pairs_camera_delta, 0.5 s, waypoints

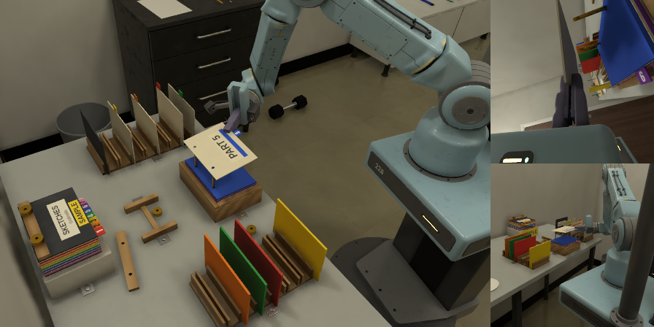R -39 -78 993, -38 69 -62, 7 69 72, 1. Base. Camera 1507, 5 -74 -67

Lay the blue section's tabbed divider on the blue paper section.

position x=-1 y=+6 z=+5 rotation rx=+0.4 ry=-0.1 rz=-0.2 grip=-1 | base forward=+0 left=+0 turn_left=+0.0
